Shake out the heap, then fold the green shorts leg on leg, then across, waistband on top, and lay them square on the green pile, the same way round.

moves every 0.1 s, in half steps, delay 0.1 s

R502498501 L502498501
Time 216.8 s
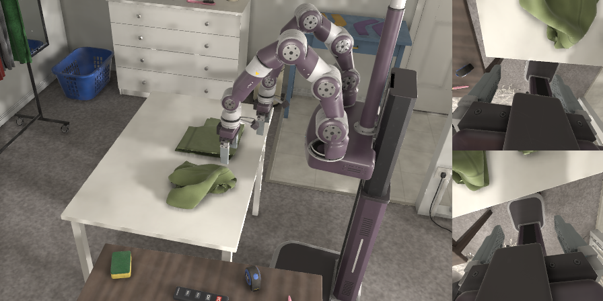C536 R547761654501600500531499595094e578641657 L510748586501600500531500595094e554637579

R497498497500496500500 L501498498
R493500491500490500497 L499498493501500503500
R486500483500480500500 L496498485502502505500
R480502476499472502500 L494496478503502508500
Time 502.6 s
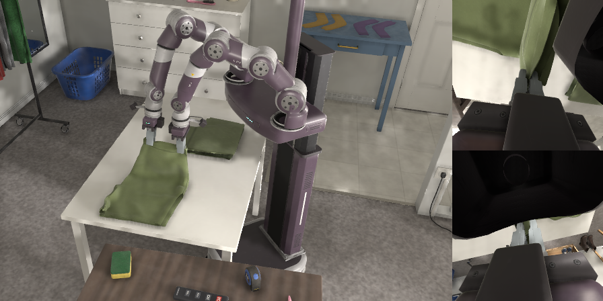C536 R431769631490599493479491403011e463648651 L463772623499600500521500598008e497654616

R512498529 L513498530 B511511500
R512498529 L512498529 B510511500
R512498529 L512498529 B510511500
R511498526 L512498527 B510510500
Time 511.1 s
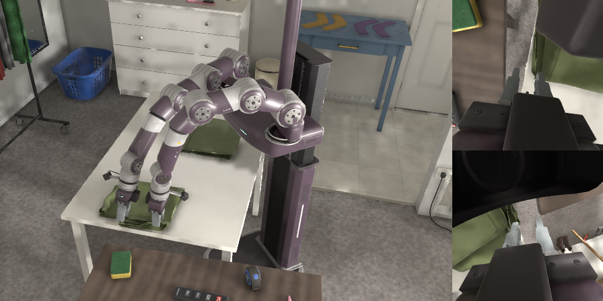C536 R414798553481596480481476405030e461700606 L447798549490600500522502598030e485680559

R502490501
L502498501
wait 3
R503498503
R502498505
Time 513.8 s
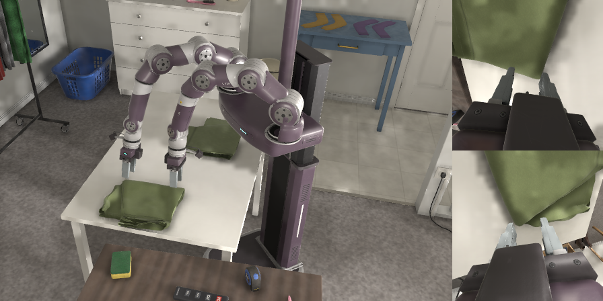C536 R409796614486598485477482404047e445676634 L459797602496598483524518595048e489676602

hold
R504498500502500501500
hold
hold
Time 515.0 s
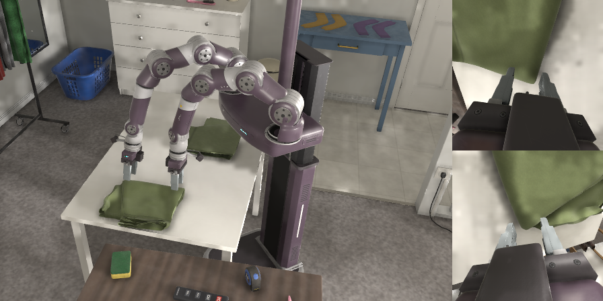C536 R410803616487598485476482405047e445682636 L460803603496598483525517595048e488681605

R508536497501500503500 L503536499
R508528497 L503528499
R505516498 L503516499499502502500
hold
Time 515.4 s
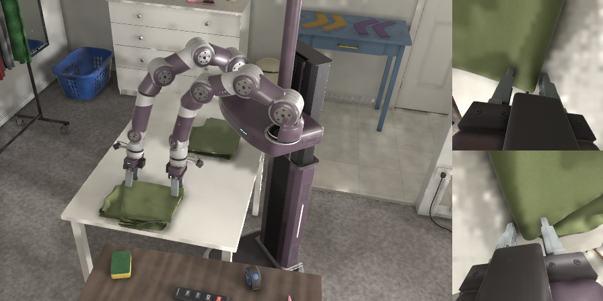C536 R411810616486598486476483405047e446689636 L460810603496598483525517595048e488688605

hold
hold
R503498499
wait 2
R503498497 L501498498
hold
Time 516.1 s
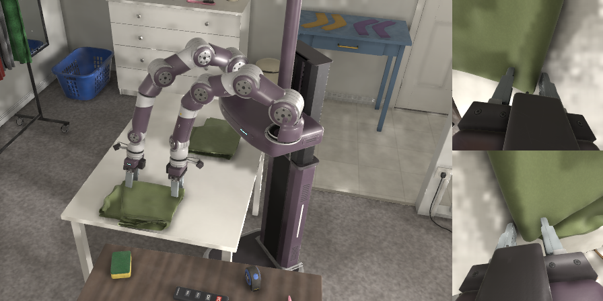C536 R411811616485598486476482405047e446690636 L460810603495598483526518595048e488689605

hold
R503498499
hold
L503500499
R503500499
R503502499 L503502499
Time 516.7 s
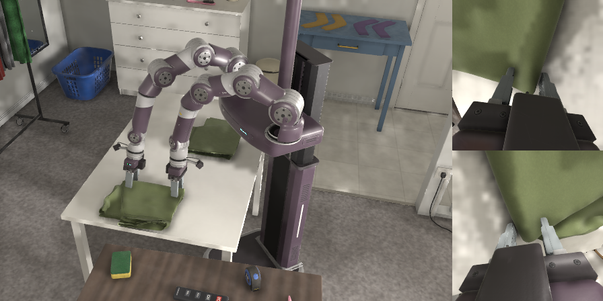C536 R411811615485598486476482405047e446690635 L460811603495598483526518595048e488689605

R502502501 L503502499
R502502501 L503504499
R503502499 L503504499
R503504499
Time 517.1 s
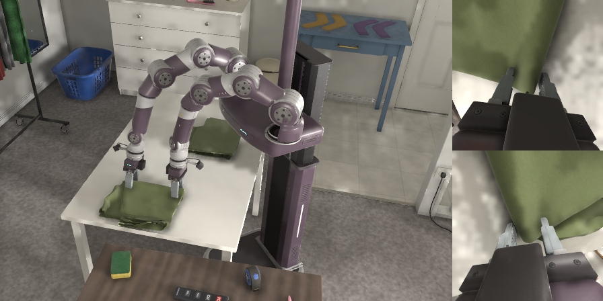C536 R411812615485598486476483405047e446691635 L460812602496598483526518595048e488690605

L503502499
R502502501 L503504499
R503502499 L503504499
R504504500 L503502499
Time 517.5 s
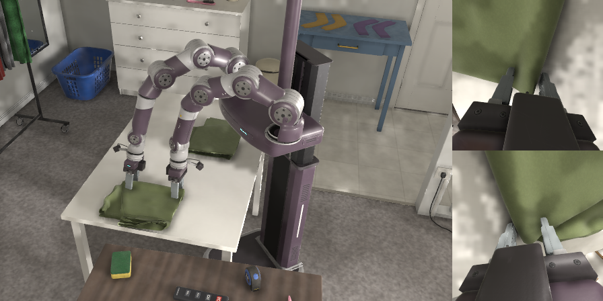C536 R411813615485598486476482405047e446692635 L460812602495598483526518595048e488691605

R503504499 L503504499
R503502499500500500497 L503504499500500500496
L502502496
R502502496499500502495 L500500496502500501495
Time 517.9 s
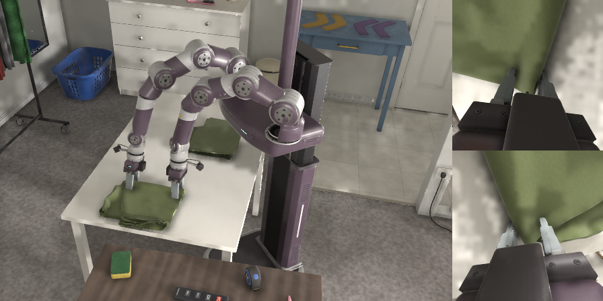C536 R411813615486598486476482405044e446693635 L460813602495598482526518595044e488692605

R501502494 L500500496
R501500494500500500495 L502502494500500500495
R501502494 L502502494
R501502494500500500495 L502502494500500500495
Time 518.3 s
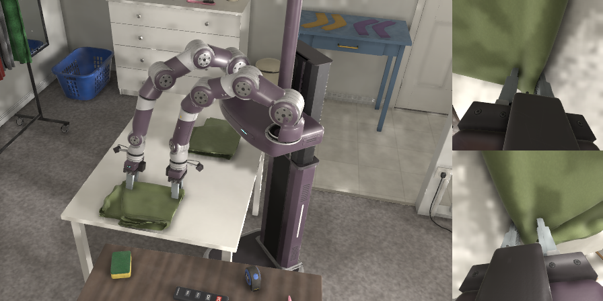C536 R411813615485598486476482405034e446693635 L459813602495598483526518595034e487692604

L501502494
R501502494500500500494 L501502494503500499494
R501502494 L502502494
R501502494500500500495 L503504493500500500494
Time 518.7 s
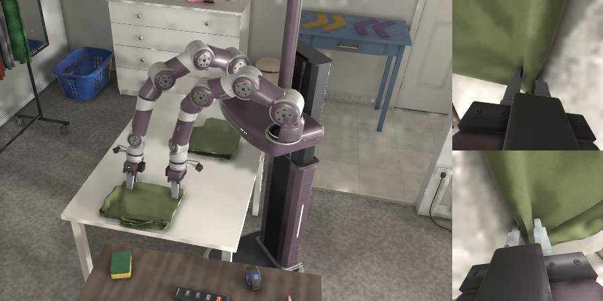C536 R411813613486598485476482405025e446693634 L459813601496598483526517595025e487692603

L501504492
R502502496502500501494 L501504492500500500493
R501502494
R501504494500500500494 L503504493500500500493
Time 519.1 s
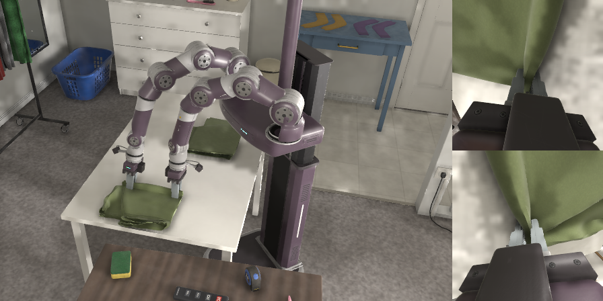C536 R410813613485598486476482405016e445693634 L459813600495598483526518595017e487691603

R501502494 L502504490
R501502494499502502495 L502504490501500498493
R501502494
R501502494502500501494 L503504493500500500494
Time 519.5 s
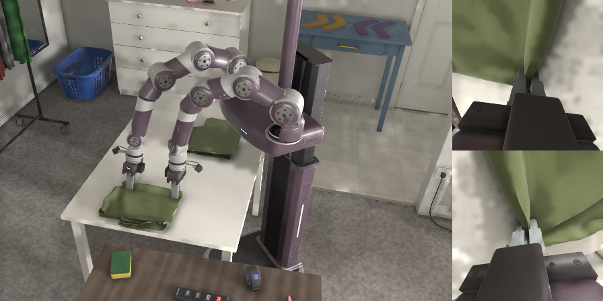C536 R410813612485598485475482405011e445693633 L459812599495599483526517595012e487691602

R501502494502500501494 L503504493500500500494
R500504496500500500495 L503504493498500499494
R500502496500500500495 L503504493
R501502498500500500495
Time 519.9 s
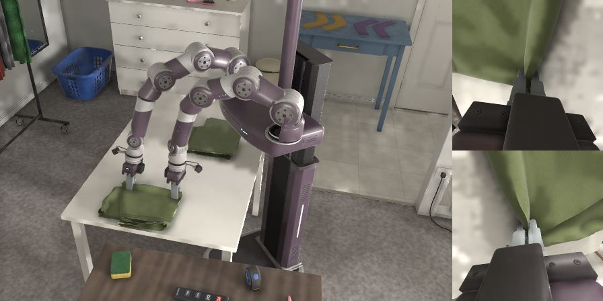C536 R410813611486598485475482405009e445693632 L458812598495598483526518595012e486691601

L504502495
R500502500
R500502500501500503500 L505504498
hold
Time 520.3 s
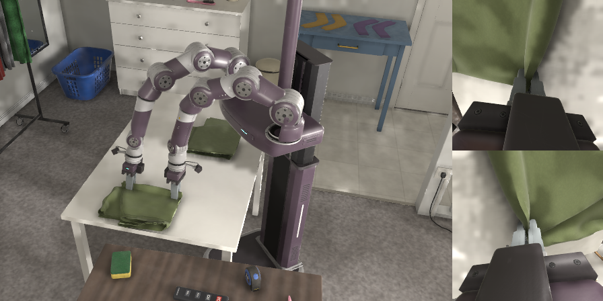C536 R410812611486598485475482405009e445693632 L458812598495598483526518595012e487691601

R501502498
hold
hold
hold
R499490493 L502492490
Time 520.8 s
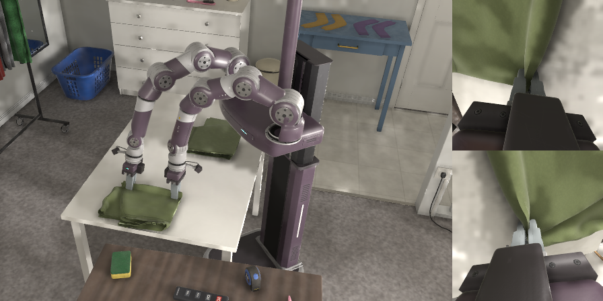C536 R410812611485598486476482405009e445693632 L458812598495598483526518595012e487691601

R497474486500500500500 L502476481
R495456476 L499458471501500498500
R494442467 L497444466
R493436465500498500500 L495438465
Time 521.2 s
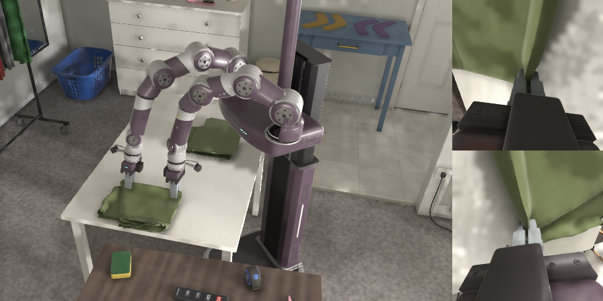C536 R409808608485598486476482405009e445689631 L458808595496598483526517595012e486686599

R493434465 L496438463
R493434465 L494438463
R492436462 L492438462
R492436462 L492438464
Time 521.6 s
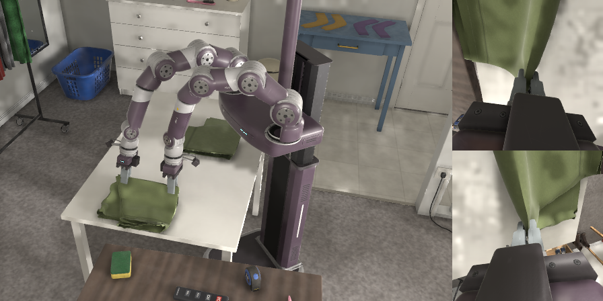C536 R408795601485598486476482404009e447678627 L456795588496599483526517595011e487674593

R492436462497500501500 L493438465497498501500
R493436466 L495436465
R493434471 L494436467497500501500
R494430473498502499500 L494432469496504498500
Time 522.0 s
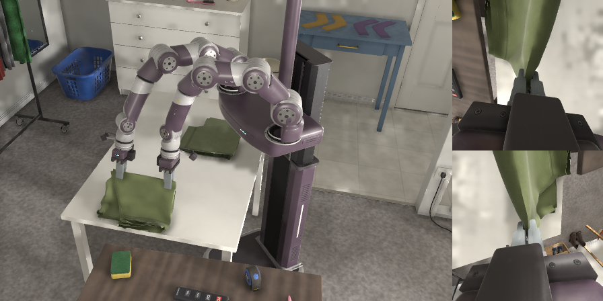C536 R406782593485598485476481405009e450670625 L454782580495598483525518595011e489663588

R496426474496504500500 L496428470496506498500
R497426477496506500500 L497426472496506500500
R497428481496506498500 L497428472497506501500
R499438487496508498500 L495440472497506501500
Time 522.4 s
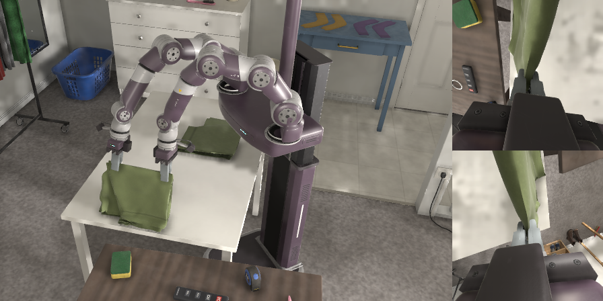C536 R404767588485597483474479406009e454661625 L453768574494598481528520594011e494652584

R499448491496510500500 L493452471496510500500
R502462496494516498500 L491462470495516502500
R504468502494520498500 L489466469497520503500
R507472505494524498500 L487472468497522503500
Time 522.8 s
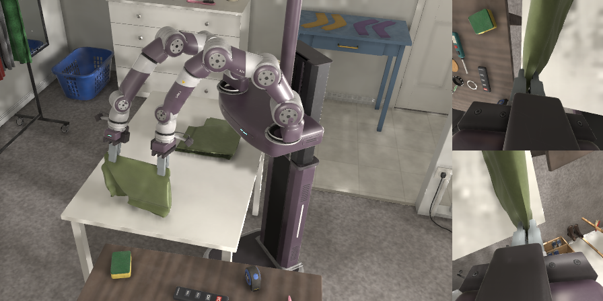C536 R404757586484597481467477409009e456655627 L451757568492597479535522591011e498645581

R508476506494524498500 L486474466497524503500
R507478503494524498500 L486478466497524503500
R508482506494524498500 L486482466497524503500
R507484505494524498500 L486484468497524503500
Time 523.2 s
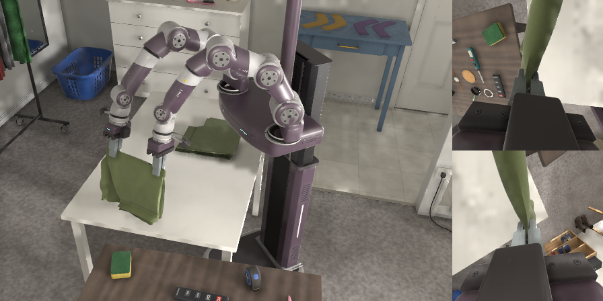C536 R405752586482596480451474417009e459651628 L448752561487597479550524583011e500643577

R508486506494524498500 L485486470497524503500
R507486503494524498500 L487488470498524504500
R510490502494524498500 L484488471498524504500
R508490501494524498500 L484490471500522504500
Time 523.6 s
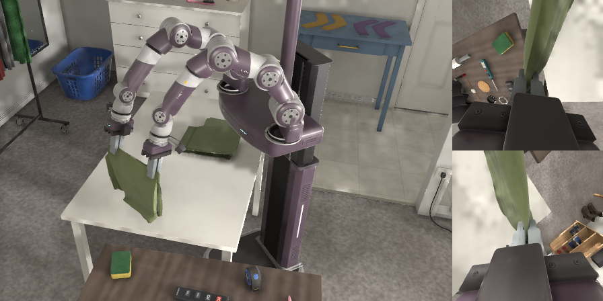C536 R406749587480596480437472427008e460648629 L444750554481596481563527573011e501642573

R510490502496524498500 L481490472500524504500
R512492503496524498500 L481492474500524504500
R512492503496524500500 L481492474498524504500
R513492501494524499500 L480492476498524504500
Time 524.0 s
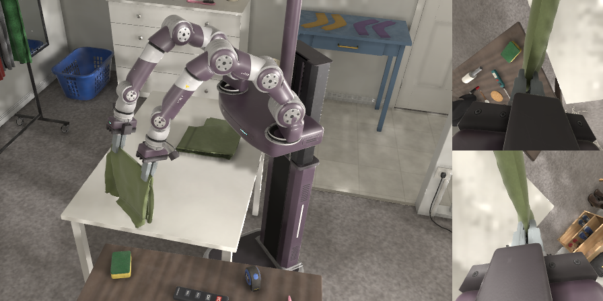C536 R408748587478596480425471440008e462645629 L440748548476596485574528561011e500642569

R513496501494524498500 L479494478501522503500
R511496500496520498500 L482496481501518503500
R508496501498514499500 L488498486499514502500
R506496502498508499500 L494496493
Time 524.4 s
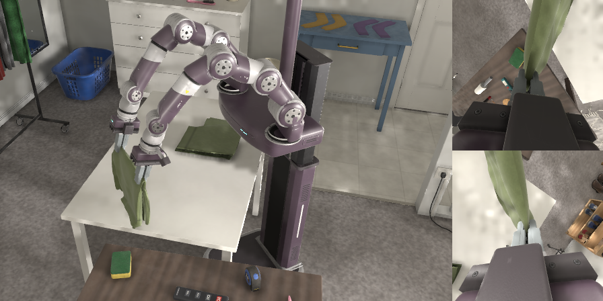C536 R410747587475595481417469454008e464644629 L435747543472596489582529549011e499644565

R503498503 L500496500499502502500
hold
hold
hold
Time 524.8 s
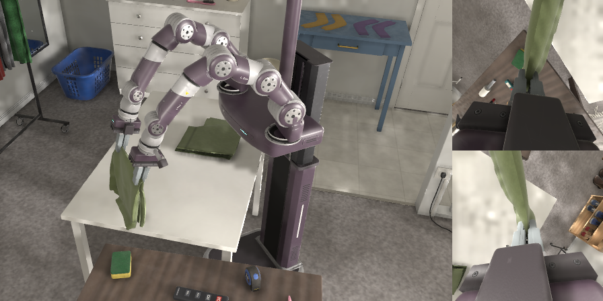C536 R410747587475595481415469457008e465644629 L434747543471595490584531545011e499644564

hold
hold
hold
hold
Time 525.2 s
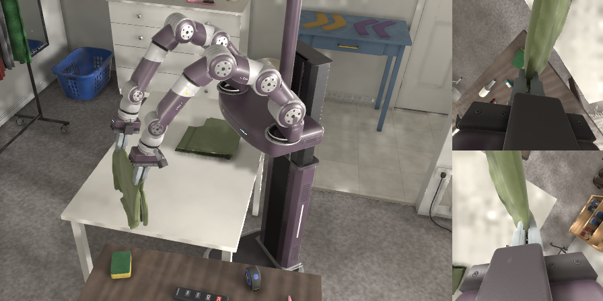C536 R410747587475595481415469457008e465644629 L434747543471595490584530545011e499644564

hold
hold
hold
hold
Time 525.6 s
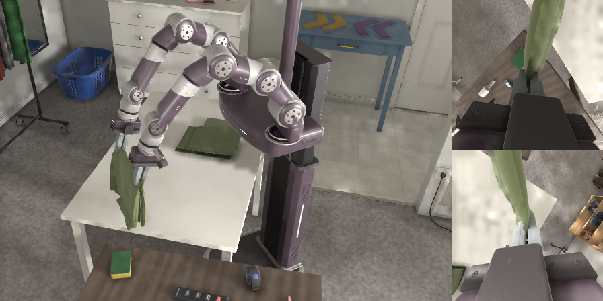C536 R410747587475595481415469457008e465644629 L434747543471595490584531545011e499644564

hold
hold
hold
hold
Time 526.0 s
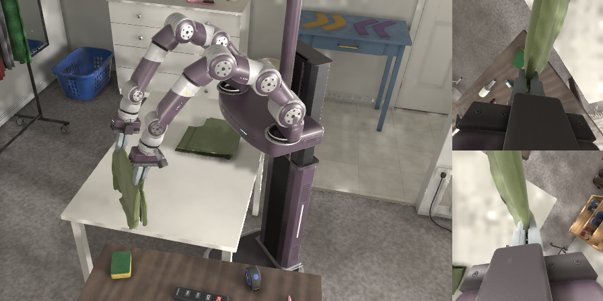C536 R410747587475595481415469457008e465644629 L434747543471595490584530545011e499644564

hold
hold
hold
hold
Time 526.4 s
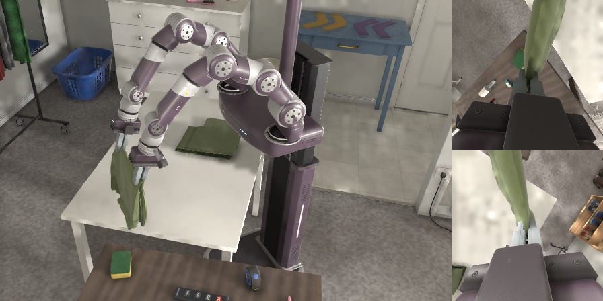C536 R410747587475595481415469457008e465644629 L434747543471595490584530545011e499644564

hold
hold
hold
hold
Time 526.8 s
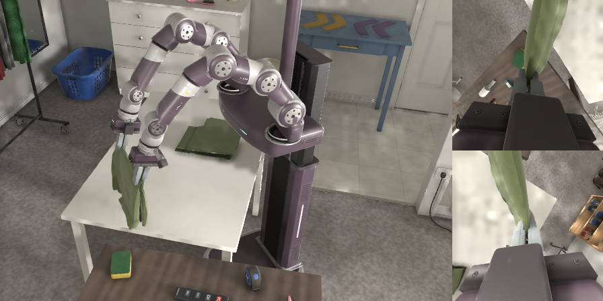C536 R410747587475595481415469457008e465644629 L434747543471595490584530545011e499644564

hold
hold
B498498497
B494494488
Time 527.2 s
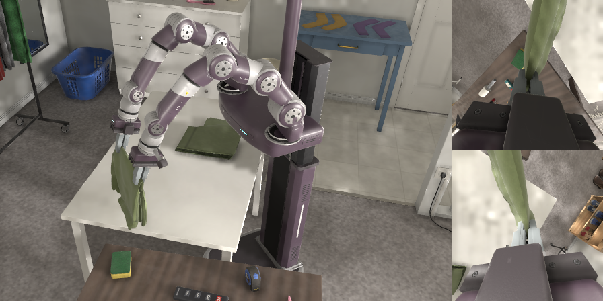C536 R410747587475595481415469457008e465644629 L434747543471595490584530545011e499644564

L503498503 B487489475
B480483462
B473477451
B468473441
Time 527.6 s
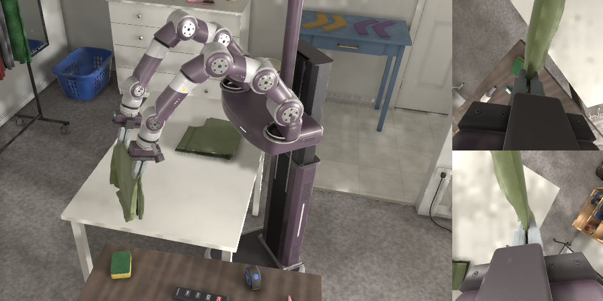C536 R410747601474595483412470463008e467643640 L430748555470595492586530540011e497644573

B463470433
B459468427
B457466423
B456465420
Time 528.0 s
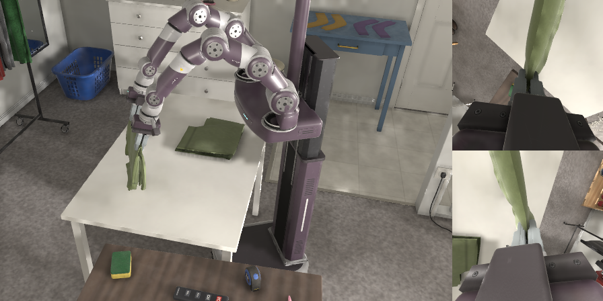C536 R415747646471595488407469480008e479643673 L427747597469595498592530523010e496644602

B457466421
B457466423
B460469428
B464471434
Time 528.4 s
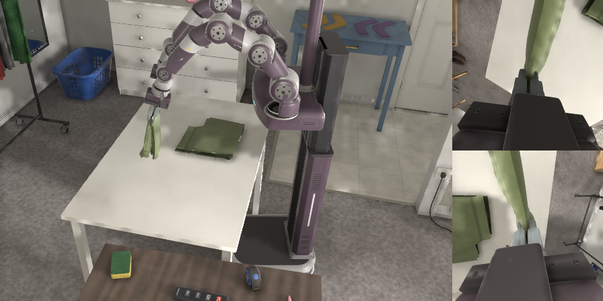C536 R433747697469595495405469502008e500643708 L433747647469595504595530501010e501644635

B469475442
B475478453
B481484465
B488489477
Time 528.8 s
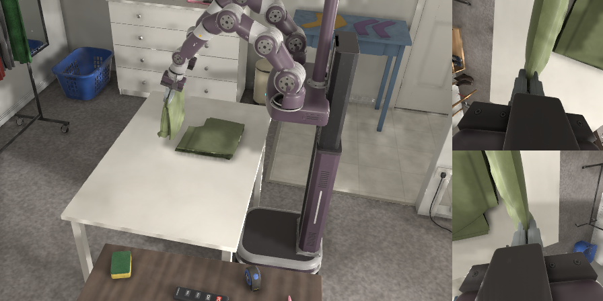C536 R453747732469595500407469518008e521644731 L445747683471595509594531485010e509644659

B494495489
hold
hold
hold
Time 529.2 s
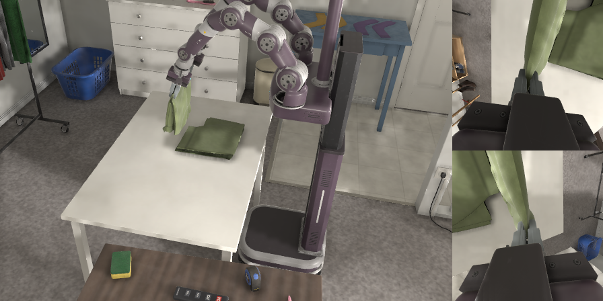C536 R459747740469595501407469522008e527644736 L448747691471595511593530481010e512644665

hold
hold
hold
hold
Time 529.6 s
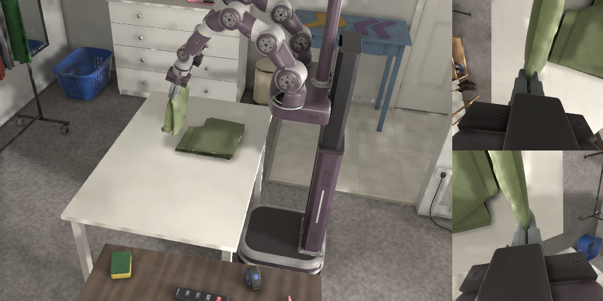C536 R459747739469595502407469522008e527644736 L448747690471595511593531481010e512644665

hold
R501498498
hold
hold
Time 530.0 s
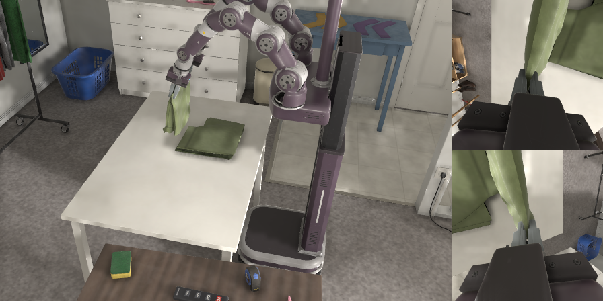C536 R459747739469595502407469522008e527644736 L448747690471595511593530481010e512644665

hold
hold
hold
hold
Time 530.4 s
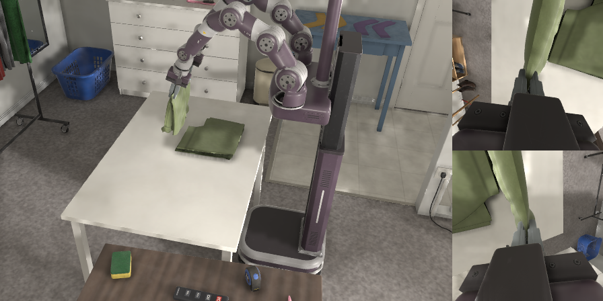C536 R459747739469595502407469522008e527644736 L448747690471595511593530481010e512644665

hold
hold
hold
hold
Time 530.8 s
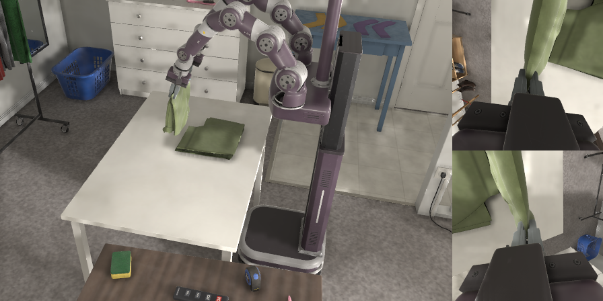C536 R459747739469595502407469522008e527644736 L448747690471595511593530481010e512644665

hold
hold
hold
hold
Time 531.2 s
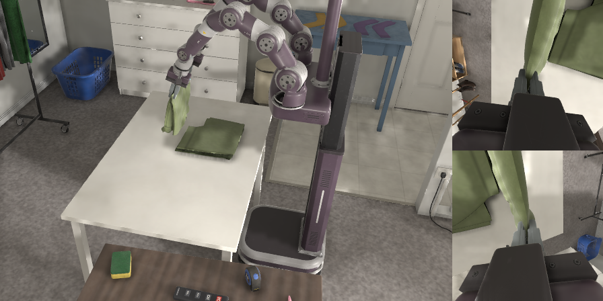C536 R459747739469595502407469522008e527644736 L448747690471595511593530481010e512644665

hold
hold
hold
hold
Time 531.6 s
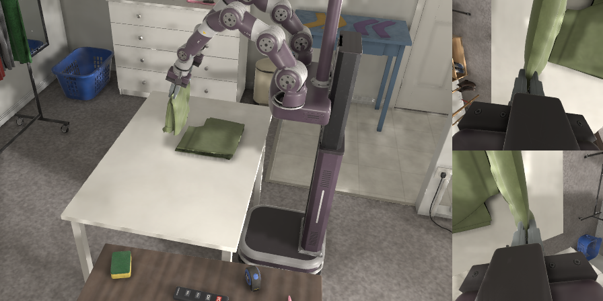C536 R459747739469595502407469522008e527644736 L448747690471595511593530481010e512644665

hold
hold
hold
hold
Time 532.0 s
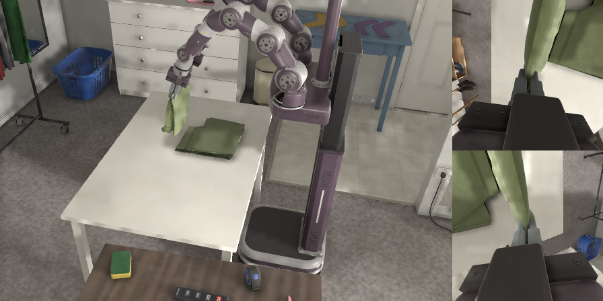C536 R459747739469595502407469522008e527644736 L448747690471595511593530481010e512644665

hold
hold
R503508499 L503506499
R503520497 L503518497
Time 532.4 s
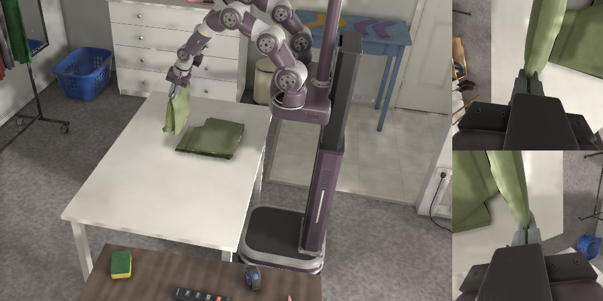C536 R459747739469595502407469522008e527644736 L448747690471595511593530481010e512644665

R505530493501500498500 L503532497501502498500
R509536493499500497500 L506538496
R518540493498500495500 L515540496499500497500
R527536492498500495500 L527536494498500495500
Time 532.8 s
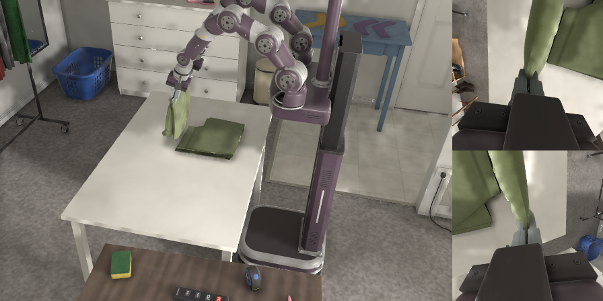C536 R459754738470595502407471522008e525647736 L449754690472595511594529481009e510648665

R536526492500500496500 L535524493498500495500
R543516490501502494500 L543516490498500495500
R549508488499502493500 L549508488499500493500
R550502489499500493500 L550502489497502492500
